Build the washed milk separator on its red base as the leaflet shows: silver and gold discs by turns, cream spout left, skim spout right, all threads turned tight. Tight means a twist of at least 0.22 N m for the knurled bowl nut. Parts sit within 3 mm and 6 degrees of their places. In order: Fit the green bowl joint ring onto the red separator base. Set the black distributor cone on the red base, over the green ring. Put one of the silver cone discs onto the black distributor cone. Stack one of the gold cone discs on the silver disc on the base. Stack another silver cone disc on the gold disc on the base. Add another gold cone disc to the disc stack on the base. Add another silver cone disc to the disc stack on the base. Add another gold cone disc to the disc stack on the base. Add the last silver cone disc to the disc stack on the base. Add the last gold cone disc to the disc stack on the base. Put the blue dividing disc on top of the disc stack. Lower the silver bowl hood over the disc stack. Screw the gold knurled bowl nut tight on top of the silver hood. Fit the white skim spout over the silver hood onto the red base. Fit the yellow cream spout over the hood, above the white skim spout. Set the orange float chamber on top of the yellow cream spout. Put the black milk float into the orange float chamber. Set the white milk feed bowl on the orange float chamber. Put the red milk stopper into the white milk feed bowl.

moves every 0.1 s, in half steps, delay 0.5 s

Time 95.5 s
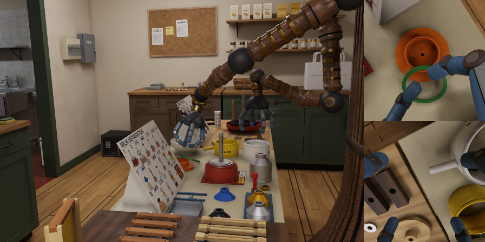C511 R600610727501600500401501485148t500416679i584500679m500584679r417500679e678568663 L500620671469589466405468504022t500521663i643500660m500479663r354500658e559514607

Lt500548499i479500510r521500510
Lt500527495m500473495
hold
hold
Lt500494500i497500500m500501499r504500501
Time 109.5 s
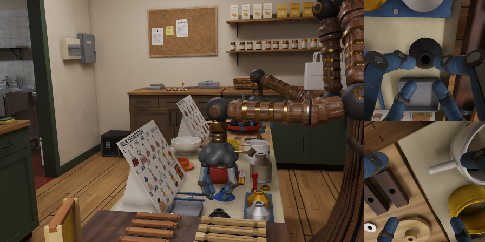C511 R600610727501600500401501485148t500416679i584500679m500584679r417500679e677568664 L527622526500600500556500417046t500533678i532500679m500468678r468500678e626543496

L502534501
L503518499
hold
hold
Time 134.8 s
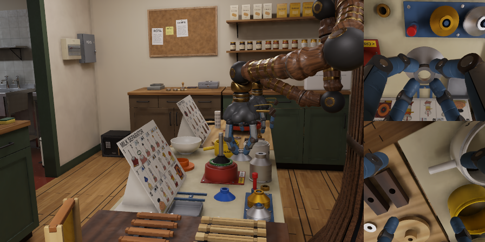C511 R600610727501600500401501485148t500416679i584500679m500584679r417500679e677568664 L550593567500600500556500417031t500525678i525500679m500475678r475500678e599507477

L485466605
L483466605
L484468603501500503500e434498587
L486476591
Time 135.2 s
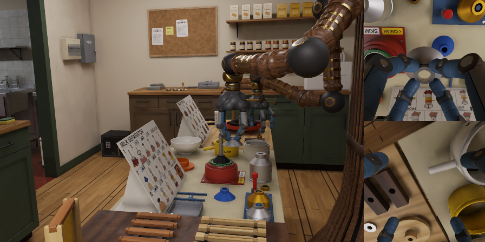C511 R600610727501600500401501485148t500416679i584500679m500584679r417500679e677568664 L545585590500600500556500417031t500525678i525500679m500475678r475500678e581511493

L490488575
L496510547
L498526523
L501520504
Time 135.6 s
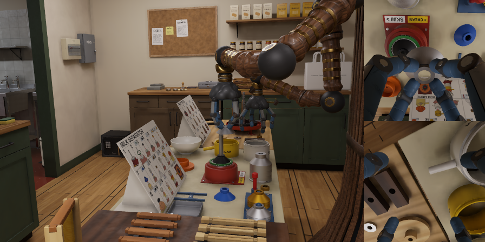C511 R600610727501600500401501485148t500416679i584500679m500584679r417500679e677568664 L541579613500600500556500417031t500525678i525500679m500475678r475500678e565513512

hold
hold
hold
L501514503
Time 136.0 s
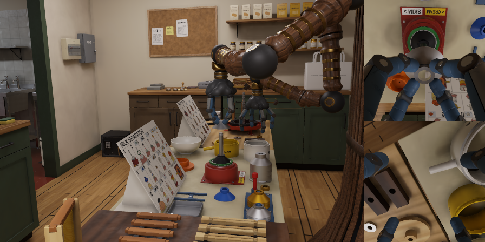C511 R600610727501600500401501485148t500416679i584500679m500584679r417500679e678568664 L539580625500600500556500417031t500525678i525500679m500475678r475500678e560514523

L501530503
L502540501
L503542499
L502542501e508512503
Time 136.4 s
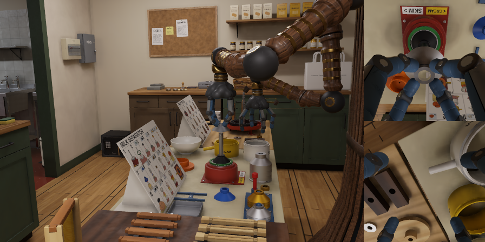C511 R600610727501600500401501485148t500416679i584500679m500584679r417500679e678568664 L539581624500600500556500417031t500525678i525500679m500475678r475500678e560515522

L504548501e507512505
L502566501e512520507
L503582499
L502578501
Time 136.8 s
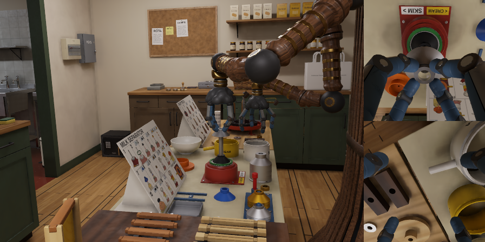C511 R600610727501600500401501485148t500416679i584500679m500584679r417500679e677568664 L539589625500600500556500417031t500525678i525500679m500475678r475500678e563518523

L504564501
L502544501
L502526501
L502512501
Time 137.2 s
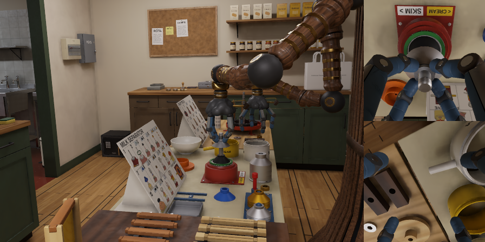C511 R600610727501600500401501485148t500416679i584500679m500584679r417500679e677568664 L539601625500600500556500417030t500525678i525500679m500475678r475500678e564521524

hold
hold
Lt500498499i497500499m500503499r503500499
Lt500501500i500500501m500501500r501500500
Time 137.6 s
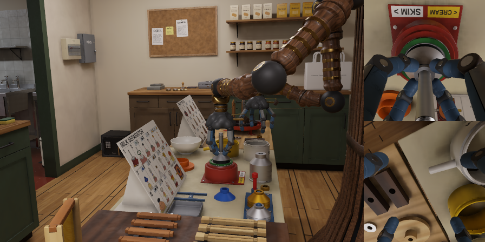C511 R600610727501600500401501485148t500416679i584500679m500584679r417500679e678568664 L539615625500600500556500417030t500525678i525500679m500475678r475500678e568527526

Li501500500m500499500r499500500
Lt500501500i502500500m500498500r498500500
L503500499t500502500i502500500m500497500r497500500
Lt500503500i503500500m500497500r497500500
Lt500506500i506500500m500494500r495500500
Lt500504500
hold
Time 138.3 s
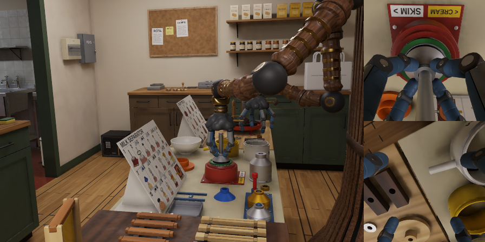C511 R600610727501600500401501485148t500416679i584500679m500584679r417500679e677568664 L539615625500600500556501417033t500527679i526500679m500475679r474501679e568527526

hold
Lr499499500
hold
L502486501
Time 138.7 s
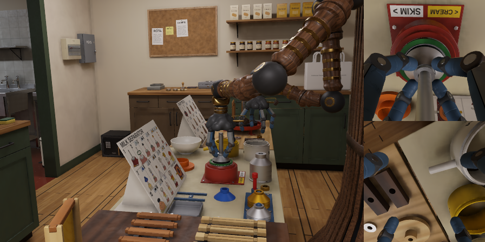C511 R600610727501600500401501485148t500416679i584500679m500584679r417500679e677568664 L539615625500600500556500417042t500531679i530500679m500470678r470501678e568527526

L502466501
L502442501e481476493
L502416501e476466491
L503400499e476464489
L504396495e478462490
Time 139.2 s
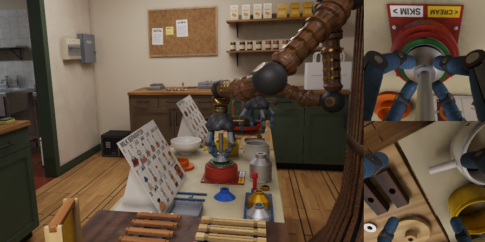C511 R600610727501600500401501485148t500416679i584500679m500584679r417500679e678568664 L539615625500600500556500417045t500532679i533500679m500468679r467500679e568527526

L509400482e483464481
L513408464e493466466
L519434443e511474447
L527470420e534484429
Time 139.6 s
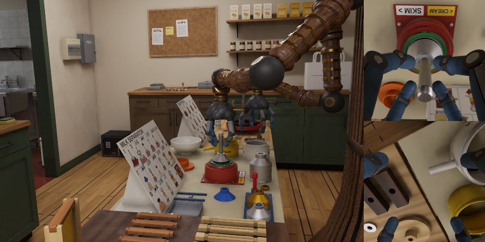C511 R600610727501600500401501485148t500416679i584500679m500584679r417500679e677568664 L539597624499600501556501417045t500532679i533500679m500468679r467500679e564521523

L531504409e553494419
L532530407
L531544409
L531548414
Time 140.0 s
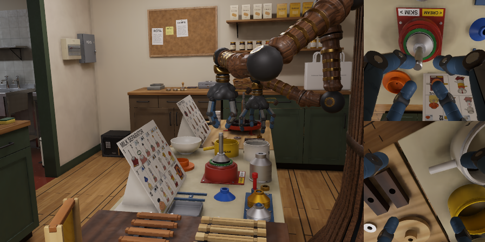C511 R600610727501600500401501485148t500416679i584500679m500584679r417500679e677568664 L541579617499600501556501417045t500532679i533500679m500468679r467500679e564514515

L531550415
L529550415
L530550413
L530550413e567480444
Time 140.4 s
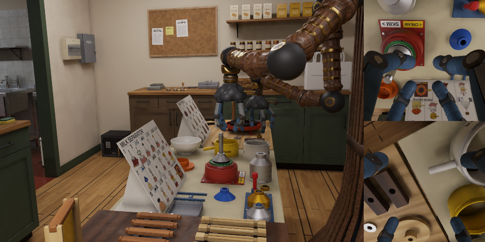C511 R600610727501600500401501485148t500416679i584500679m500584679r417500679e677568664 L548584597499600501555501417045t500532679i533500679m500468679r467500679e578513497

L531550415
L531550415
L529550415
L528548417
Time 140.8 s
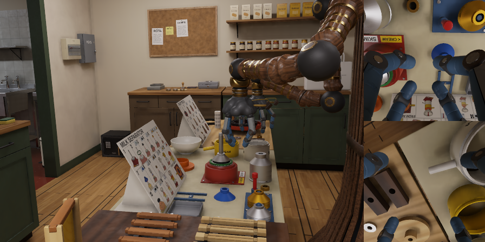C511 R600610727501600500401501485148t500416679i584500679m500584679r417500679e677568664 L553594580499600501556501417045t500532679i533500679m500468679r467500679e591513486

L525540430
L518528449
L513516471
L506506489
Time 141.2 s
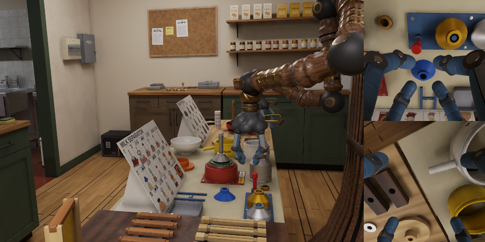C511 R600610727501600500401501485148t500416679i584500679m500584679r417500679e677568664 L560607559499600500556501417045t500532679i533500679m500468679r467500679e611508472

hold
hold
L503516499
L502534494498500499500
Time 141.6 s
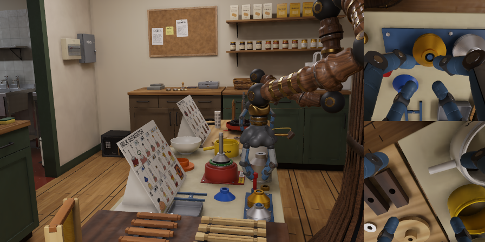C511 R600610727501600500401501485148t500416679i584500679m500584679r417500679e677568664 L564614547499600501555501417045t500532679i533500679m500468679r467500679e620505467

L502546494
L501548496
L503540499
L504526501
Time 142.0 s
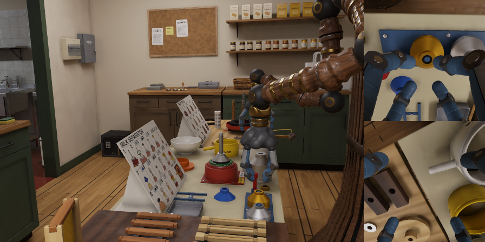C511 R600610727501600500401501485148t500416679i584500679m500584679r417500679e677568664 L564616546500600500556500417045t500532679i533500679m500468679r467500679e620505468

L502512501
hold
hold
hold
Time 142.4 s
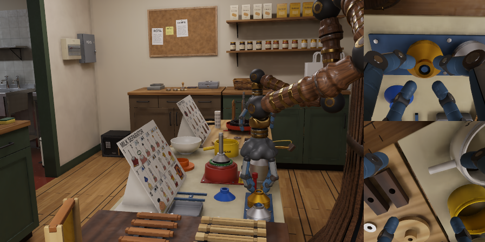C511 R600610727501600500401501485148t500416679i584500679m500584679r417500679e677568664 L564626545500600500556500417045t500532679i533500679m500468679r467500679e620510470

Lt500496500i495500500m500504500r505500500
Lr509500500
Lt500496500i495500500m500504500r505500500
Lt500496500i494500500m500505500r505500500
Lt500496500i495500500r503500500
Lt500496500m500505500
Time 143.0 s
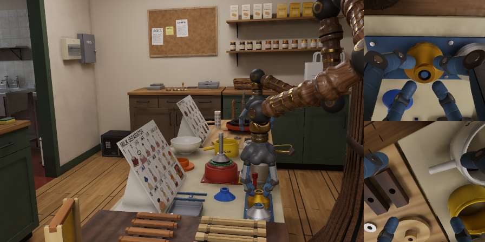C511 R600610727501600500401501485148t500416679i584500679m500584679r417500679e677568664 L564628545500600500556500417045t500532679i533500679m500468679r467500679e620511471

Lt500499499i496500497m500503498r504500498
Lt500497498i493500496m500505497r507500496
hold
Li494500497r506500497
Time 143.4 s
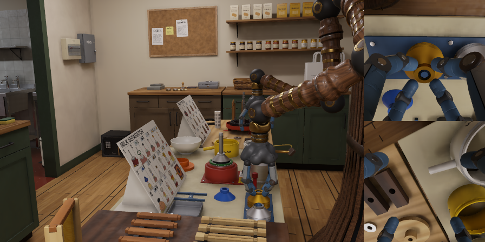C511 R600610727501600500401501485148t500416679i584500679m500584679r417500679e677568664 L564628545500600500556500417034t500527679i526500679m500473679r474500679e620511471

Lm500503498
hold
hold
hold
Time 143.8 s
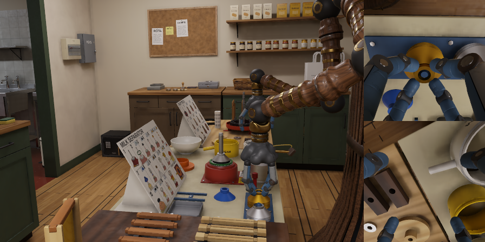C511 R600610727501600500401501485148t500416679i584500679m500584679r417500679e677568664 L564628545500600500556500417031t500525678i525500679m500475678r475500678e620511471

hold
L501496503
L501494503
L504490501
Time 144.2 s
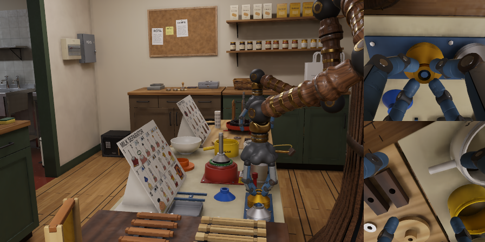C511 R600610727501600500401501485148t500416679i584500679m500584679r417500679e677568664 L564628545500600500556500417031t500525678i525500678m500475678r476500678e620511471

L504486501
L502484501
L502486501
hold
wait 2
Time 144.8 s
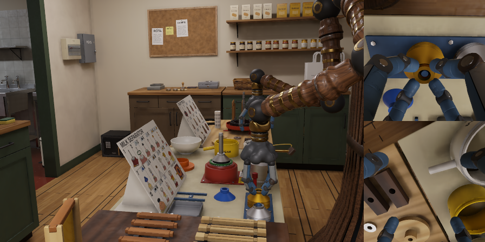C511 R600610727501600500401501485148t500416679i584500679m500584679r417500679e677568664 L565626545500600500556500417031t500525678i525500678m500475678r476500678e620510470

L501478503
L501454503
L500430513
L494418528
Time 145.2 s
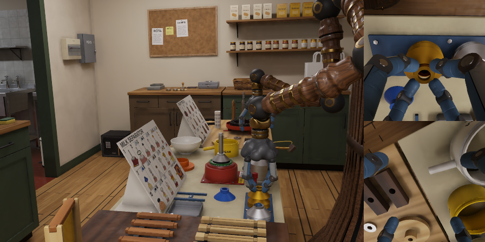C511 R600610727501600500401501485148t500416679i584500679m500584679r417500679e677568664 L565625545500600500556500417031t500525678i525500678m500475678r476500678e620509470

L486424550
L480438573501502498500
L474450589
L472458594
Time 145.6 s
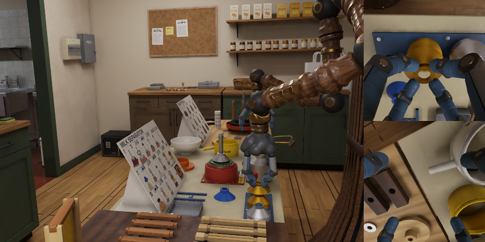C511 R600610727501600500401501485148t500416679i584500679m500584679r417500679e677568664 L564616546500600500556500417031t500525678i525500678m500475678r476500678e620505468

L474462595
L475462593
L475462593
L475462593
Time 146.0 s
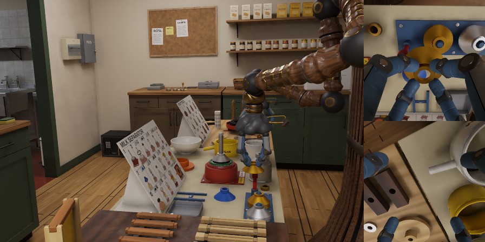C511 R600610727501600500401501485148t500416679i584500679m500584679r417500679e677568664 L560601560500600500555500416031t500525678i525500678m500475678r476500678e608506472

L473462592
L475462593
L473462592
L475462593e433502580
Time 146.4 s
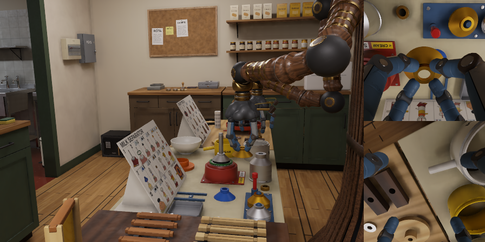C511 R600610727501600500401501485148t500416679i584500679m500584679r417500679e677568664 L553593580501600500555500416031t500525678i525500678m500475678r476500678e591511484

L475462593t500497498m500502500r505501498e435494580
L476462589e441494581
L478474577e453496570
L484490560m500504498r506501497e467498556
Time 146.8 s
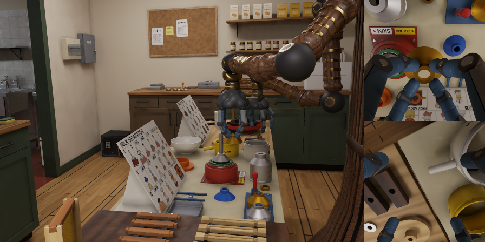C511 R600610727501600500401501485148t500416679i584500679m500584679r417500679e677568664 L547585600501600500555499416031t500525678i525500678m500475678r476500678e575514501

L491510537
L496524516
L501518504
hold
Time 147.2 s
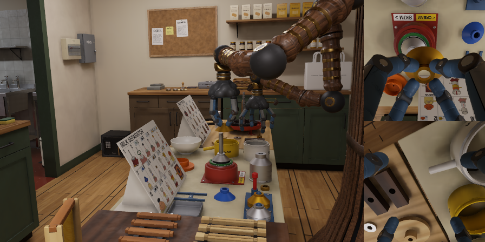C511 R600610727501600500401501485148t500416679i584500679m500584679r417500679e677568664 L541578617501600500555499416031t500525678i525500678m500474678r475500678e564513514

L503500499
hold
hold
hold
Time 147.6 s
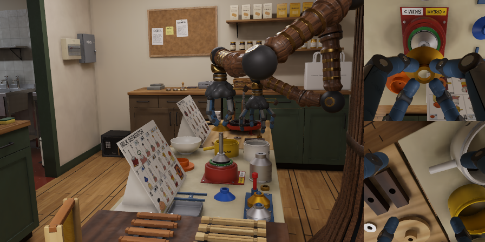C511 R600610727501600500401501485148t500416679i584500679m500584679r417500679e678568663 L539581625501600500555499416031t500525678i525500678m500475678r476500678e560515523

L502512501
L502526501i495501498m501503499
L502534501
L504536501
L504540501
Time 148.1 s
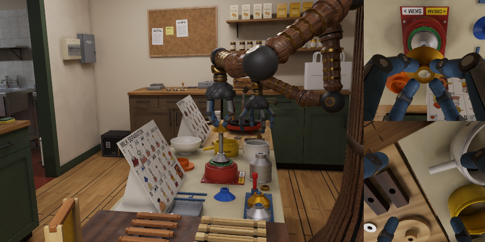C511 R600610727501600500401501485148t500416679i584500679m500584679r417500679e678568664 L539582624500600500555500416031t500525678i525500678m500475678r476500678e560515523

L502544501
L502560501e511518504
L502576501e514524507
L502572501e514524507
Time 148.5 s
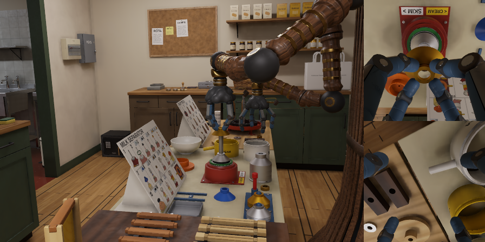C511 R600610727501600500401501485148t500416679i584500679m500584679r417500679e678568664 L539588625501600500555500416031t500525678i525500679m501475678r476500678e562518523

L504558501e512520507
L502538501e509514505
L502524501m499502499r505500498e507510505
L502510501e504504501
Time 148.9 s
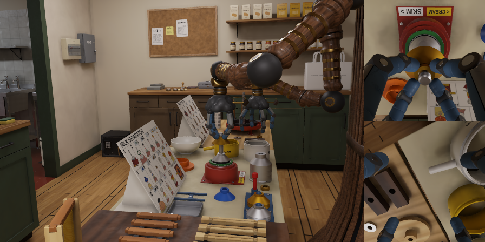C511 R600610727501600500401501485148t500416679i584500679m500584679r417500679e678568664 L539600625501600500555499416031t500525678i525501679m501475678r476500678e565522525

hold
hold
Lt500497499i496500498r504500498
Lt500499500i499500500m500501500r501500500
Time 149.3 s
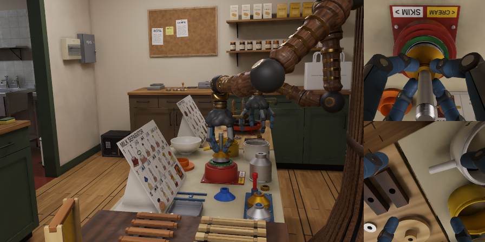C511 R600610727501600500401501485148t500416679i584500679m500584679r417500679e677568664 L539612625501600500555499416031t500525678i525501679m501475678r476500678e567526526

Lt500501500i501500500m500499500r499500500
Lt500501500i501500500m500498500r499500500
Lt500502500i502500500m500498500r498500500
Lt500503500i503500500m500497500r498500500
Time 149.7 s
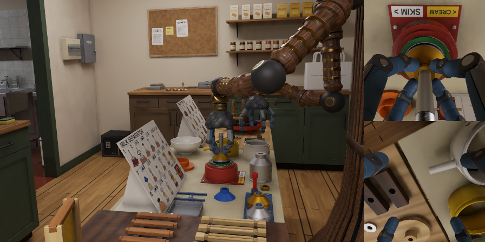C511 R600610727501600500401501485148t500416679i584500679m500584679r417500679e678568664 L539613625500600500555500416031t500526678i525501679m500475678r475500678e567526526

Lt500504500i504500500m500496500r496500500
Li505500500m500495500r495500500
Lt500502500
Lt500502500i502499500r497500500
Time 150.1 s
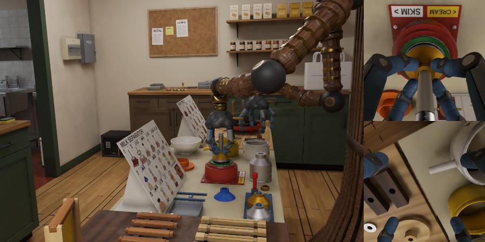C511 R600610727501600500401501485148t500416679i584500679m500584679r417500679e678568664 L539613625500600500555500416034t500527678i527501679m500473678r474500679e567526526

hold
Lt500501501
L502496501
L502476501
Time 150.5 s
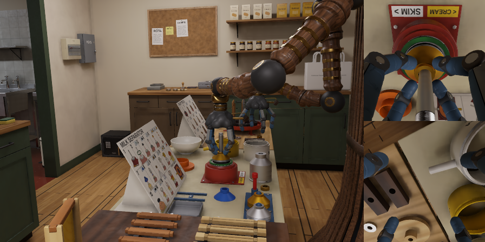C511 R600610727501600500401501485148t500416679i584500679m500584679r417500679e678568664 L539613625500600500555500416042t500531678i531501679m500469678r470500679e567526526

L504452499
L503424499m500499501
L503404499e476464491
L501394496e472458488
L504394489e478460485
L507404469e490462469
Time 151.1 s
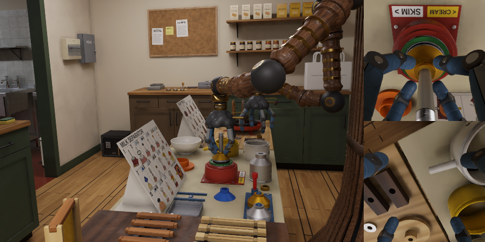C511 R600610727501600500401501485148t500416679i584500679m500584679r417500679e678568664 L539611625500600500555500416046t500533679i532500679m500468678r468500679e567525526

L511420447e505466451
L516454421e527478431
L520488403e548488415
L522518397e562498412
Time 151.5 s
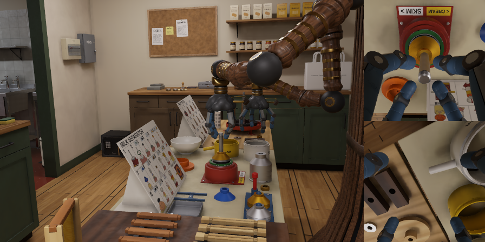C511 R600610727501600500401501485148t500416679i584500679m500584679r417500679e677568664 L539588624500600500555500416047t500533679i532500679m500467679r468500679e562516522

L521536401e569500416
L520546405498498499500e572498424
L520548405e575496429
L520548405e576494432
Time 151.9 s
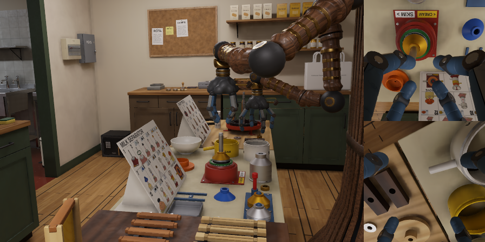C511 R600610727501600500401501485148t500416679i584500679m500584679r417500679e678567663 L541575613500600500555501416047t500533679i532500679m500467679r468500679e565512512

L521546408e576490438
L521546408e576486443
L519548407e577486447
L519548407e575484453
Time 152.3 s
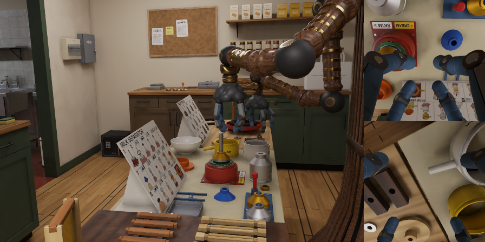C511 R600610727501600500401501485148t500416679i584500679m500584679r417500679e677568664 L546583589500600500555501417047t500533679i532500679m500467679r468500679e585511489

L521546408e571480458
L522546406e569480461
L521546408500498500500e567482467
L519546407
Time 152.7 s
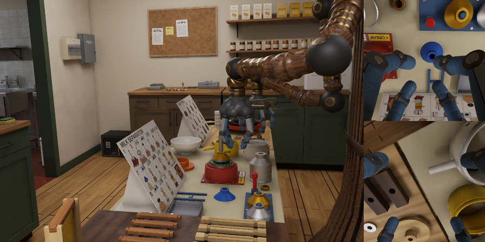C511 R600610727501600500401501485148t500416679i584500679m500584679r417500679e677568664 L550594568500600500555500417047t500533679i532500679m500467679r468500679e602508476

L519546407
L519550411
L519552418
L514558443
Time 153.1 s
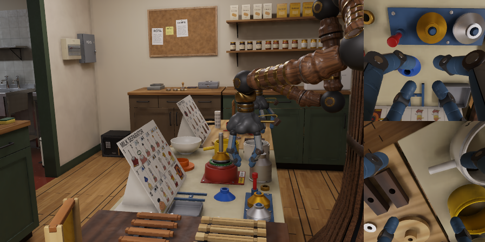C511 R600610727501600500401501485148t500416679i584500679m500584679r417500679e677568664 L554605547500600500556500417047t500533679i532500679m500467679r468500679e618504468

L508562471
L503552492
L500532500
L501514503
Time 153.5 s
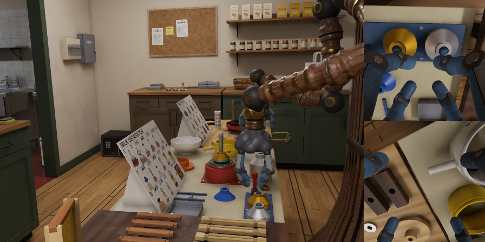C511 R600610727501600500401501485148t500416679i584500679m500584679r417500679e677568664 L558616526500600501556500417047t500533679i532500679m500467679r468500679e630502464

hold
L504498501
hold
Lt500497500i497500500m500504500r502500500
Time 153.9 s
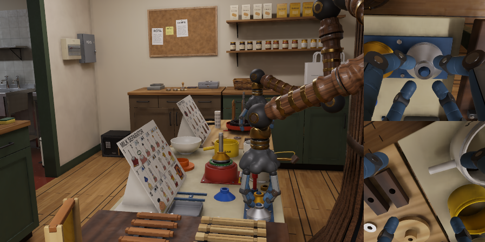C511 R600610727501600500401501485148t500416679i584500679m500584679r417500679e677568664 L559629520501600501556500417047t500533679i532500679m500467679r468500679e631506466

Lt500494500i495500500m500506500r504500500
Li495500500m500506500r504500500
Lt500494500i495500500m500506499r505500500
Li495500500m500505499r505500500
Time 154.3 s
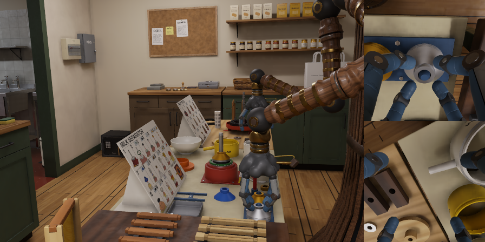C511 R600610727501600500401501485148t500416679i584500679m500584679r417500679e677568664 L559630520500600500556500417047t500533679i532500679m500467679r468500679e631507466

Lr505500500
Lt500497498i497500498m500504498r502500498
Lt500495497i494500496m500507496r505500497
hold
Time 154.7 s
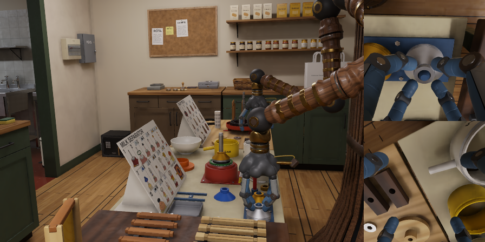C511 R600610727501600500401501485148t500416679i584500679m500584679r417500679e677568664 L559630520500600500556500417035t500527679i528500679m500472679r471500679e631507466

hold
Li495500498
hold
hold
